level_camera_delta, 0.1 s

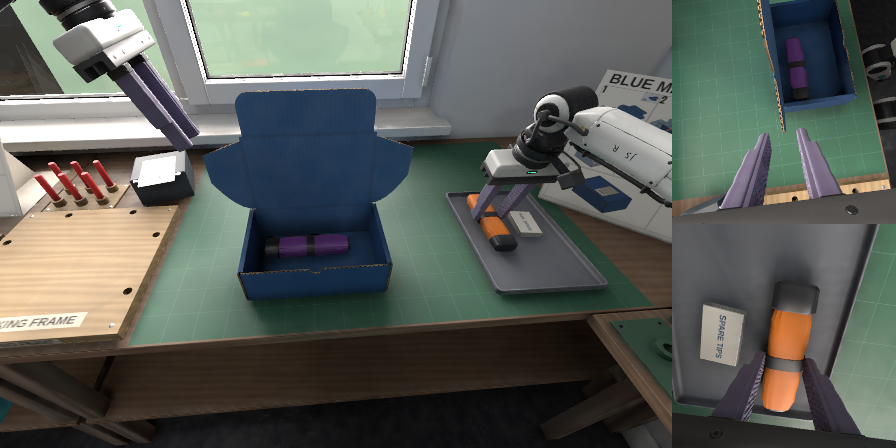R 342 436 497, -1 98 21, -100 0 -6, 47. L -244 227 447, 36 93 2, 8 -2 -100, 32. Base. Head -5 43. Camera 1228, 0 69 73, 100 0 0

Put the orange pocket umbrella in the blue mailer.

R500494500500500500495 L500500500 B500500500
